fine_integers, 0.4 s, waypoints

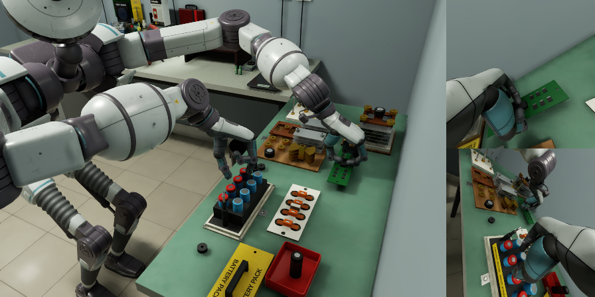R 711 5 108, 14 -15 -98, 73 69 0, 22, tips 21 28 153, 22 88 155, 9 54 92. L 955 260 30, 6 1 -100, -100 -5 -6, 3, tips 25 -41 133, 28 -72 135, 9 -56 79. Base. Camera 1040 -680 674, -40 74 -54, 89 45 -5
71069,502,10796,11641,27065,-1248,2229,2125,2815,15344,2215,8782,15474,886,5387,9153,95500,26002,2984,-22422,21380,-576,252,2497,-4108,13282,2777,-7233,13487,867,-5566,7908,0,0,0

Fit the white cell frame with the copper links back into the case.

75903,1133,13653,15127,25926,-915,2255,2114,2776,15338,2226,8708,15469,882,5398,9190,95479,25985,3007,-22454,21371,-551,0,2592,-4724,13072,2888,-6478,13091,870,-5489,7970,-7,10,3
